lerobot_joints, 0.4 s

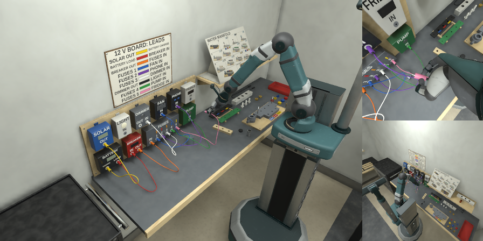R joints 77 22 126 8 100, 199 -479 1074, 67 -28 -69, -74 -29 -60, 1, tips 17 34 106, 19 57 106, 7 45 63. Torso joints 777. Base. Camera 1275 307 1951, -60 -56 -57, -68 73 0
{"j1.pos": 77.3, "j2.pos": 22.5, "j3.pos": 125.6, "j4.pos": 7.7, "j5.pos": 99.8, "grip.pos": 1, "thumb_x.pos": 17.2, "thumb_y.pos": 34.5, "thumb_z.pos": 105.9, "index_x.pos": 19.3, "index_y.pos": 56.9, "index_z.pos": 106.5, "middle_x.pos": 6.6, "middle_y.pos": 44.6, "middle_z.pos": 63.0, "t1.pos": 777.5, "forward.pos": 0.0, "left.pos": 0.0, "turn_left.pos": 0.0}

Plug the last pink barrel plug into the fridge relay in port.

{"j1.pos": 84.6, "j2.pos": 34.7, "j3.pos": 102.1, "j4.pos": 24.9, "j5.pos": 114.6, "grip.pos": 0, "thumb_x.pos": 19.2, "thumb_y.pos": 48.8, "thumb_z.pos": 97.8, "index_x.pos": 20.9, "index_y.pos": 44.4, "index_z.pos": 99.5, "middle_x.pos": 6.7, "middle_y.pos": 44.6, "middle_z.pos": 62.9, "t1.pos": 777.5, "forward.pos": 0.0, "left.pos": 0.0, "turn_left.pos": 0.0}
